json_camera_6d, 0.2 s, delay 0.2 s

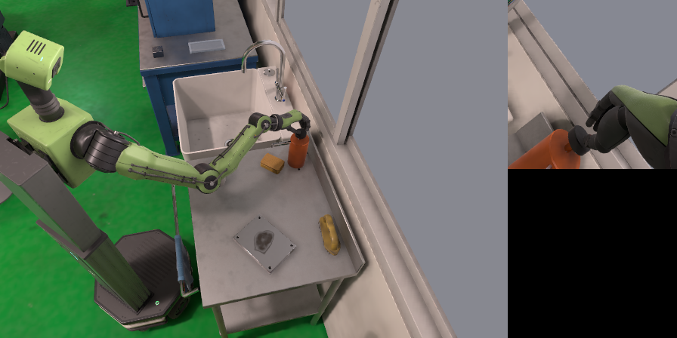R 190 -164 1421, 54 46 71, 68 -73 -4, 13, tips 14 33 124, 21 61 126, 4 61 125, -13 61 122. Camera 2120, 1 -60 -80
{"arm": {"position": [0.190, -0.164, 1.421], "rotation": [-0.496, -0.504, 0.707, 0.682, -0.730, -0.042], "gripper": 0.013, "thumb": [0.014, 0.033, 0.124], "index": [0.021, 0.061, 0.126], "middle": [0.004, 0.061, 0.125], "ring": [-0.013, 0.061, 0.122]}}

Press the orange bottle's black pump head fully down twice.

{"arm": {"position": [0.191, -0.142, 1.450], "rotation": [-0.512, -0.506, 0.694, 0.683, -0.730, -0.028], "gripper": 0.001, "thumb": [0.015, 0.038, 0.124], "index": [0.021, 0.052, 0.126], "middle": [0.004, 0.053, 0.126], "ring": [-0.013, 0.052, 0.122]}}
